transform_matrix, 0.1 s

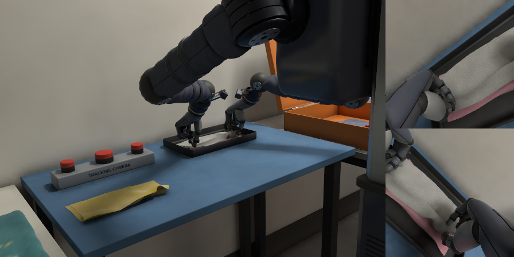R 615 -151 30, 1 0 -100, 97 23 1, 7, tips 16 31 123, 16 63 124, 6 43 73, -10 40 65, -21 39 59. L 610 42 22, -9 0 -100, -99 -12 9, 0, tips 16 -43 120, 18 -50 120, 7 -44 72, -10 -40 63, -21 -39 57. Base. Camera -507 734 441, 82 -51 -26, -54 -84 -6
right matrix: -0.234 0.972 0.007 0.615 0.972 0.234 0.005 -0.151 0.003 0.008 -1.000 0.030; gripper: 0.007; thumb: 0.016 0.031 0.123; index: 0.016 0.063 0.124; middle: 0.006 0.043 0.073; ring: -0.010 0.040 0.065; little: -0.021 0.039 0.059
left matrix: 0.115 -0.990 -0.086 0.610 -0.993 -0.116 -0.002 0.042 -0.008 0.086 -0.996 0.022; gripper: 0.000; thumb: 0.016 -0.043 0.120; index: 0.018 -0.050 0.120; middle: 0.007 -0.044 0.072; ring: -0.010 -0.040 0.063; little: -0.021 -0.039 0.057
base: 0.000 0.000 0.000

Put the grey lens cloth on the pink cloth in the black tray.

right matrix: -0.232 0.973 0.007 0.616 0.973 0.232 0.004 -0.151 0.003 0.008 -1.000 0.030; gripper: 0.009; thumb: 0.015 0.030 0.124; index: 0.015 0.063 0.126; middle: 0.006 0.044 0.075; ring: -0.010 0.040 0.066; little: -0.021 0.039 0.061
left matrix: 0.115 -0.990 -0.087 0.612 -0.993 -0.116 -0.002 0.043 -0.008 0.086 -0.996 0.021; thumb: 0.021 -0.072 0.102; index: 0.023 -0.025 0.104; middle: 0.007 -0.044 0.069; ring: -0.010 -0.040 0.061; little: -0.020 -0.040 0.055
